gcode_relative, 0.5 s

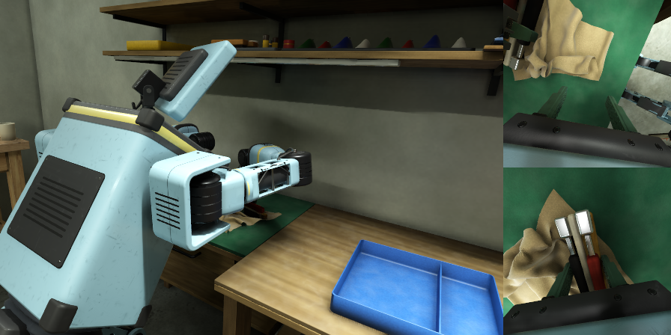R 560 -57 17, 0 -1 -100, 98 -22 0, 51. L 392 21 83, 1 -6 -100, -100 -6 0, 71. Base. Camera -428 -712 513, 81 53 -27, 56 -83 5

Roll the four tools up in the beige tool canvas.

T1 G91 G1 X-0.3 Y0.2 Z9.5 A-0.2 B0.1 C0.0 S41.2
